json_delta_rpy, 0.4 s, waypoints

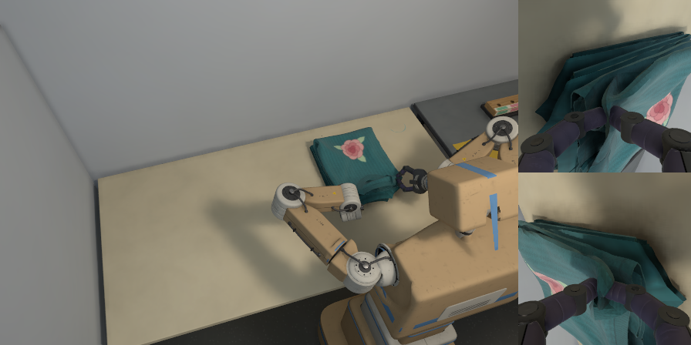R 440 -119 81, 71 20 -68, -71 20 -68, 0, tips 0 -11 144, 0 5 142. L 432 120 84, 67 -30 -68, 74 13 66, 0, tips 0 9 144, 0 -4 142. Base. Camera -339 654 1409, 58 -15 -80, -28 -96 -3

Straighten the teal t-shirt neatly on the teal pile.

{"right": {"position": {"x": -0.4, "y": -0.3, "z": -1.7}, "rotation": {"roll": -1.0, "pitch": 0.1, "yaw": 0.5}, "thumb": {"thumb_x": 0.0, "thumb_y": 24.3, "thumb_z": -14.0}, "index": {"index_x": 0.0, "index_y": -29.4, "index_z": -19.4}}, "left": {"position": {"x": 0.0, "y": -0.1, "z": -2.3}, "rotation": {"roll": 1.0, "pitch": -0.4, "yaw": -1.0}, "thumb": {"thumb_x": 0.0, "thumb_y": -22.9, "thumb_z": -13.8}, "index": {"index_x": 0.0, "index_y": 29.8, "index_z": -20.5}}}
